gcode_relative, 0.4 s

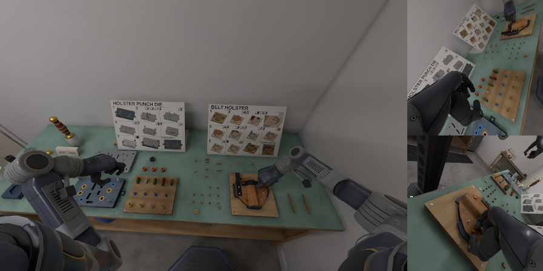R 444 -280 31, 0 0 -100, -31 95 0, 8, tips 18 31 106, 18 62 108, 7 44 64, -10 42 57, -22 41 52. L 359 355 233, 0 0 -100, -78 63 0, 10, tips 17 -29 107, 18 -65 108, 6 -44 74, -10 -40 66, -22 -39 59. Base. Head 3 48. Camera 112 4 769, 67 3 -74, 5 -100 0

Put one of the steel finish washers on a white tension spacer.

T1 G91 G1 X4.9 Y-1.6 Z33.6 A0.0 B0.0 C-1.0 S12.8
T1 M100 (thumb) -1.0 -2.7 0.0
T1 M100 (index) 0.2 2.8 0.1
T1 M100 (middle) -1.0 0.2 5.1
T1 M100 (ring) 0.1 0.3 5.0
T1 M100 (little) -0.3 -0.5 2.9
T2 G91 G1 X0.0 Y0.0 Z0.0 A0.0 B0.0 C0.0 S10.5
